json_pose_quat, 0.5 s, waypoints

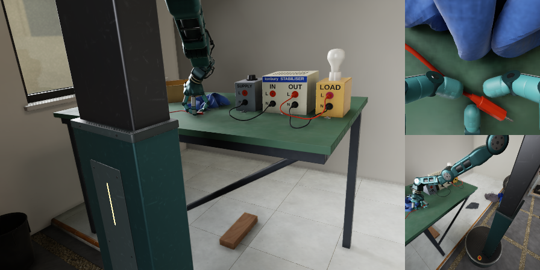R 507 393 -1, 0 3 -100, 12 -99 -3, 26, tips 0 -20 135, 19 11 137, -19 11 137. Base. Camera -435 -523 305, 70 65 -30, 66 -74 -8
{"arm": {"position": [0.507, 0.393, -0.001], "rotation": [0.013, -0.998, -0.061, -0.003], "gripper": 0.026, "thumb": [0.000, -0.020, 0.135], "index": [0.019, 0.011, 0.137], "middle": [-0.019, 0.011, 0.137]}, "base": [0.000, 0.000, 0.000]}

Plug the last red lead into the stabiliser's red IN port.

{"arm": {"position": [0.507, 0.392, -0.002], "rotation": [0.015, -0.998, -0.057, -0.001], "gripper": 0.010, "thumb": [0.000, -0.015, 0.137], "index": [0.010, 0.006, 0.137], "middle": [-0.010, 0.006, 0.137]}}
